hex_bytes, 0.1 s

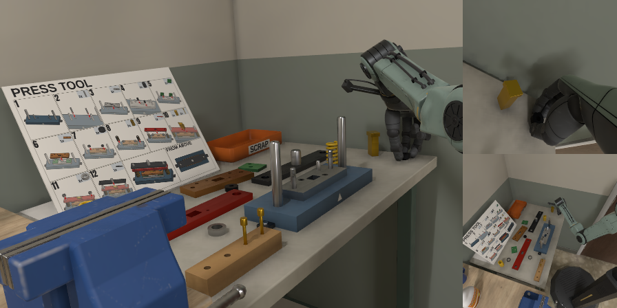R 402 286 1032, 1 100 0, 79 0 61, 21, tips 20 35 148, 31 74 150, 8 76 150, -13 48 75. Base. Camera 306, -2 24 97, 100 8 0

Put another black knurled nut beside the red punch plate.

800800800800800800F348008008008008008008008008008008007EA800800800
